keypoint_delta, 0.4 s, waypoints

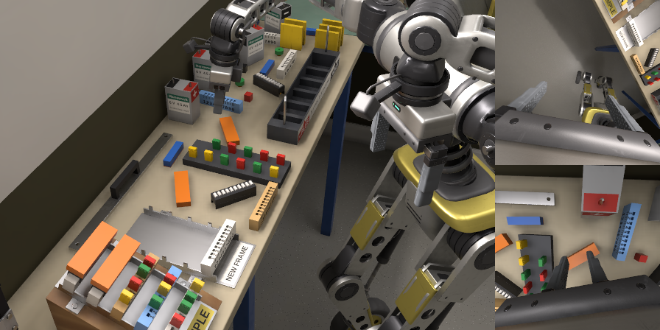R -72 789 1180, -12 99 1, 10 0 100, 34. L 206 514 608, 0 100 0, -32 0 95, 110. Base. Camera 1735, 0 64 77, 100 0 0

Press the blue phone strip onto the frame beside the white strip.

R504518602467497524502497514 L500500500500500500500500500
